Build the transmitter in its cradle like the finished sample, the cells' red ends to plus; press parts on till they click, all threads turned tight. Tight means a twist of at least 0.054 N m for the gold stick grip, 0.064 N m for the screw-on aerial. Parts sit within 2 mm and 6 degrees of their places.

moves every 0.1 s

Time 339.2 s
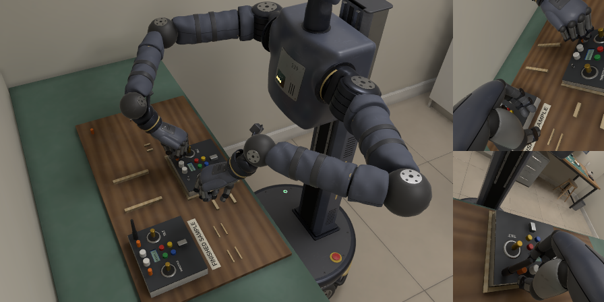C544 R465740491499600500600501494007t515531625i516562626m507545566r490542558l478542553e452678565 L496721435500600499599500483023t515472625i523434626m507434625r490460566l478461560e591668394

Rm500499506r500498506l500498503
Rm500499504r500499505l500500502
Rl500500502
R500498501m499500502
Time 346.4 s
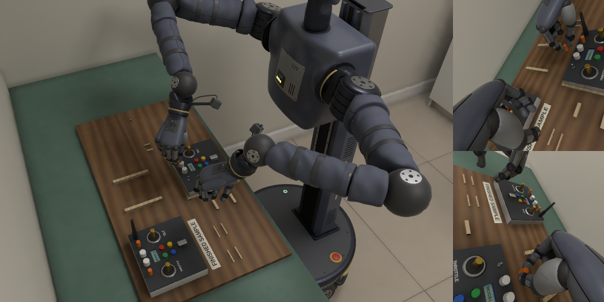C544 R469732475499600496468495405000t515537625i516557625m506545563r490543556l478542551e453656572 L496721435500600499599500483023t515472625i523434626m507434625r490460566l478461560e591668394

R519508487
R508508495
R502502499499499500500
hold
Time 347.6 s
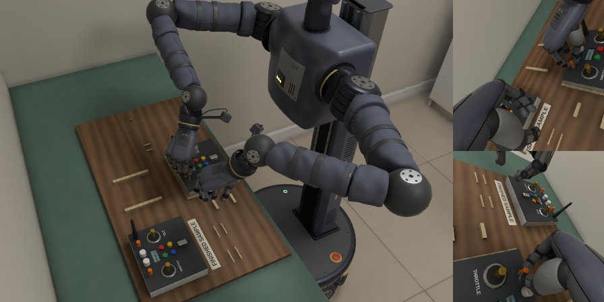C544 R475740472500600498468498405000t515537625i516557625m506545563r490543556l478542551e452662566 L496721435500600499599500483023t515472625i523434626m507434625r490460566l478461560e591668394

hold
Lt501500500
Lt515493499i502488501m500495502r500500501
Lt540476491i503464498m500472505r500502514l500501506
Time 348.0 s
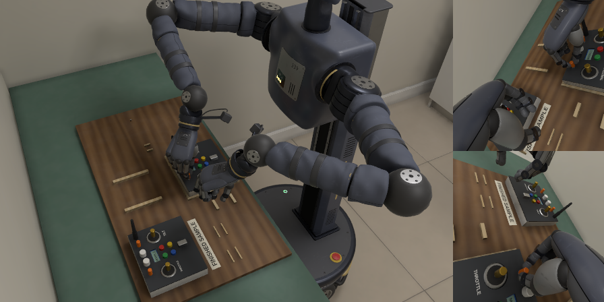C544 R475740472499600498468498405000t515537625i516557625m506545563r490543556l478542551e452663566 L496721435500600499599500483023t518471625i524432626m507433626r490460566l478461560e591668394

Lt549458476i503439484m499439496r496477546l497494527
Lt536445461i501441475m498428481r493425548l487459544
Lt504443455i500459474m498442472r492395514l479424523
Lt489463470i500481484m498470478r496417486l483425498
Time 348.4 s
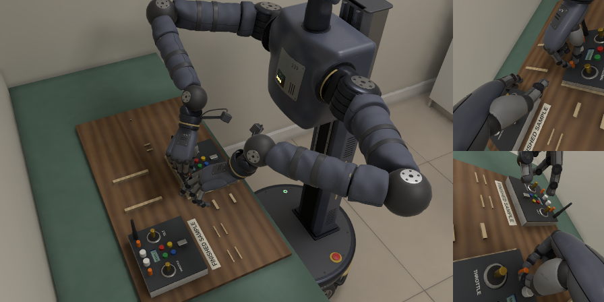C544 R475740472499600498468498405000t515537625i516557625m506545563r490543556l478542551e452662566 L496721435500600500599500483037t571414587i526365605m505358613r483394621l463426605e591668394

Lt492486488i500496496m499492493r500471486l495459487
Lt498502503i497509509m499508507r501498497l500491494
Lt499516511i491540526m499546522r501522513l501507505
Lt488528514i491573526m500590505r504570510l507539513
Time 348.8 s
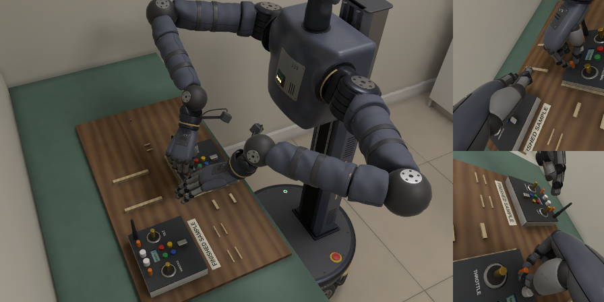C544 R475740472499600498468498405000t515537625i516557625m506545563r490543556l478542551e452662566 L496721435500600499599500483021t560403580i523371611m504363616r483366607l459385593e591668394

Lt475539508i495577515m502593467r506593477l516571493
Lt467542496i499556501m503559450r506573451l516567466
Lt476529493m502520462r503530453l507539457
Lm501503486l505509472
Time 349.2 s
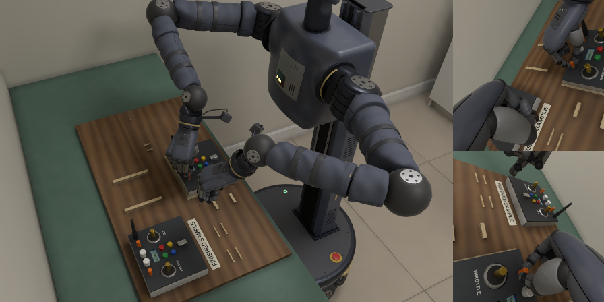C544 R475740472499600498468498405000t515537625i516557625m506545563r490543556l478542551e452662566 L496721435500600499599500483000t530449585i517449625m506456578r490460573l474462569e591668394

Lt493503495m500501496r500500493
Rt501508497i501493498 Lt496501497l501499497
Rt500503499i500498499 Lt497502499
Rt500499500i500501500 Lt498502499
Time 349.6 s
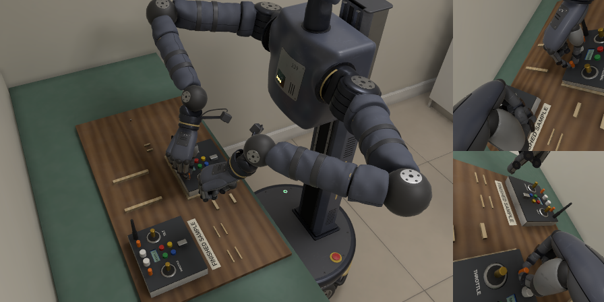C544 R475740472499600498468498405000t515537624i516557626m506545563r490543556l478542551e452662566 L496721435500600499599500483000t522455581i517452625m506456575r490460566l478461560e591668394

Rt500498500i500502500
Rt500497500i499503500
Rt500496500i499504500 Li500499500
Rt500496500m500500501
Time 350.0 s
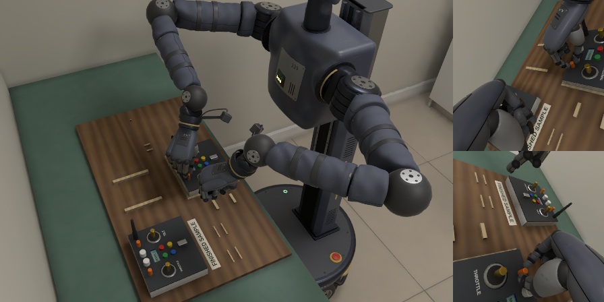C544 R475740472499600498468498405003t515534625i516560625m506545563r490543556l478542551e452662566 L496721435500600499599500483000t521456580i517453624m506456575r490460566l478461559e591668394

Ri500502500m500501503r500499502l500499501
Rm500499507r500498506l501498505 Li500498501
Rm500499504r500498504l500498504 Li500498501
Rm500499506r500498506l501498504
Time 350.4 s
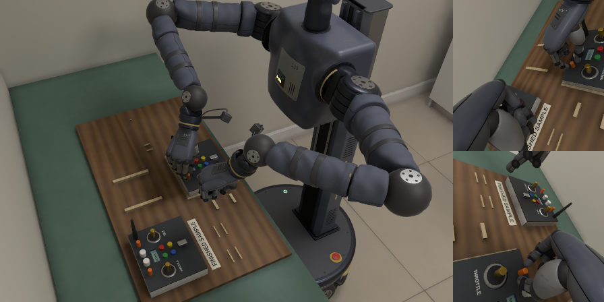C544 R475740472499600498468498405007t515531624i516563626m506544568r490541560l478540555e452662566 L496721435500600499599500483000t521456580i518453624m506456575r490460566l478461559e591668394

Rm500499505r500499505l501498503 Li499499500
Rl501499503
R500498500m500500502
R500495500m500500501r500500501
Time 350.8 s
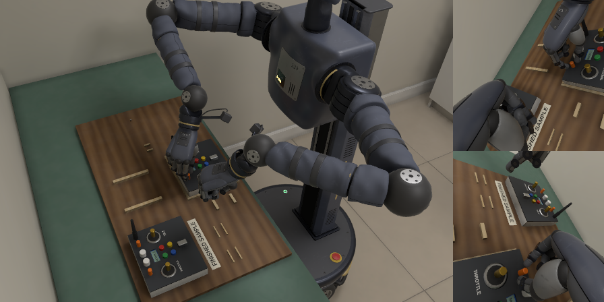C544 R475740472499600498468498405007t515531624i516563626m506543573r490540565l479538558e452662566 L496721435500600499599500483000t521456580i518455624m506456575r490460566l478461559e591668394

R500486501r500500501l500501501e502487502 Li500498501
R499476502e504480503 L499500502
R497467506e504476512 L496502510501501502500
R495463513501501500500l500500501e505473520 L490504520501503505500
